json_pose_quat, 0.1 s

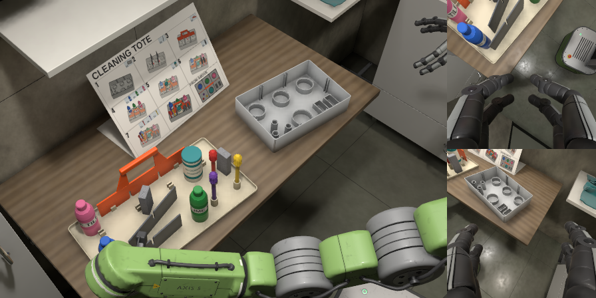R 320 -485 263, 73 15 -66, 36 -91 19, 126, tips 18 -74 147, 18 74 147, -18 74 147, -18 -74 147. L 556 482 224, 11 -24 -96, -92 -40 0, 23, tips 18 19 146, 18 -19 146, -18 -19 146, -18 19 146. Base. Camera 214 712 1204, 33 -50 -80, -84 -54 -1
{"right": {"position": [0.320, -0.485, 0.263], "rotation": [0.010, 0.889, 0.206, 0.409], "gripper": 0.126, "thumb": [0.018, -0.074, 0.147], "index": [0.018, 0.074, 0.147], "middle": [-0.018, 0.074, 0.147], "ring": [-0.018, -0.074, 0.147]}, "left": {"position": [0.556, 0.482, 0.224], "rotation": [0.071, 0.828, -0.545, 0.113], "gripper": 0.023, "thumb": [0.018, 0.019, 0.146], "index": [0.018, -0.019, 0.146], "middle": [-0.018, -0.019, 0.146], "ring": [-0.018, 0.019, 0.146]}, "base": [0.000, 0.000, 0.000]}

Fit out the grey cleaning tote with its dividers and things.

{"right": {"position": [0.326, -0.487, 0.260], "rotation": [0.008, 0.890, 0.206, 0.407]}, "left": {"position": [0.562, 0.480, 0.222], "rotation": [0.072, 0.828, -0.545, 0.110], "thumb": [0.018, 0.020, 0.147], "index": [0.018, -0.020, 0.146], "middle": [-0.018, -0.020, 0.146], "ring": [-0.018, 0.020, 0.146]}, "base": [0.041, -0.016, -0.050]}
